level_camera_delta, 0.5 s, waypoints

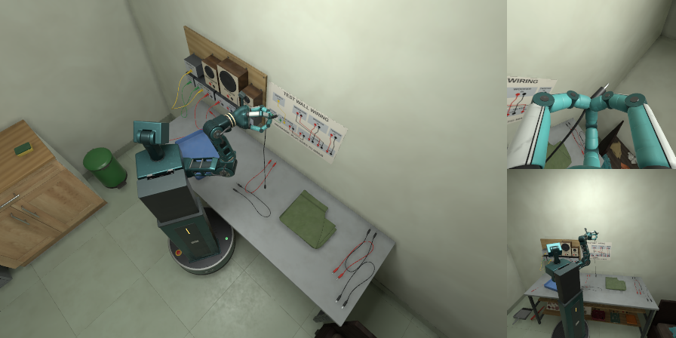R 71 823 739, 100 -4 -5, -5 -5 -100, 0, tips 0 -10 138, 5 3 134, -9 5 138. Base. Camera 1620, 0 86 52, 100 0 0

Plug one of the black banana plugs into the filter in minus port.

R451588653504470512502t500515489i486492487m519489482 B500500500
